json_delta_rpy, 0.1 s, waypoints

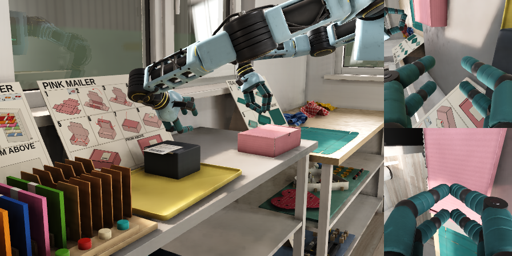R 458 -123 140, -50 1 -86, 86 -1 -50, 0, tips 18 -5 131, 19 9 131, -19 10 131, -19 -5 131. L 533 247 146, -1 -86 -50, 1 50 -86, 30, tips 18 23 131, 19 -23 131, -19 -23 131, -19 23 131. Base. Camera -130 1199 344, 55 -81 -19, -83 -56 0

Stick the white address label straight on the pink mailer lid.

{"right": {"position": {"x": -0.2, "y": 1.8, "z": 0.2}, "rotation": {"roll": -0.3, "pitch": -0.2, "yaw": 0.1}, "thumb": {"thumb_x": 0.0, "thumb_y": 0.5, "thumb_z": -0.3}, "index": {"index_x": 0.0, "index_y": -4.2, "index_z": -0.3}, "middle": {"middle_x": 0.0, "middle_y": -4.5, "middle_z": 0.0}, "ring": {"ring_x": 0.0, "ring_y": -0.2, "ring_z": 0.1}}, "left": {"position": {"x": -0.1, "y": 2.1, "z": -0.5}, "rotation": {"roll": -0.2, "pitch": 0.0, "yaw": 0.0}, "grip": 0.28, "thumb": {"thumb_x": 0.0, "thumb_y": 0.9, "thumb_z": 0.1}, "index": {"index_x": 0.0, "index_y": -0.6, "index_z": 0.1}, "middle": {"middle_x": 0.0, "middle_y": 0.3, "middle_z": 0.0}, "ring": {"ring_x": 0.0, "ring_y": -0.5, "ring_z": 0.1}}, "base": {"forward": 1.1, "left": 27.8, "turn_left": 0.0}}
